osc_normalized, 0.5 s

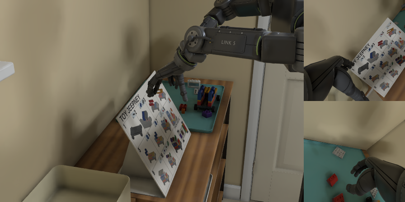R 471 -359 900, -1 0 -100, 45 -89 -1, 27, tips 13 19 104, 19 59 105, 5 59 105, -8 34 56, -18 33 50. L 483 258 1119, 0 0 -100, -91 42 0, 81, tips 13 10 103, 18 -89 104, 3 -90 105, -11 -90 102, -24 -88 86. Base. Camera 465 1296 1570, 6 -91 -41, -100 -6 -1

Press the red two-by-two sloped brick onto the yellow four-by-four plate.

[0.152, 0.013, -0.395, -0.002, -0.005, -0.206, 0.33, 0.000, 0.000, 0.000, 0.000, 0.000, 0.000, 0.000, 0.000, 0.000, 0.000, 0.000, 0.000, 0.000, 0.000, 0.000, 0.003, 0.004, -0.002, 0.000, 0.000, 0.000, -1.00, 0.000, 0.000, 0.000, 0.000, 0.000, 0.000, 0.000, 0.000, 0.000, 0.000, 0.000, 0.000, 0.000, 0.000, 0.000, 0.000, 0.000, 0.000]
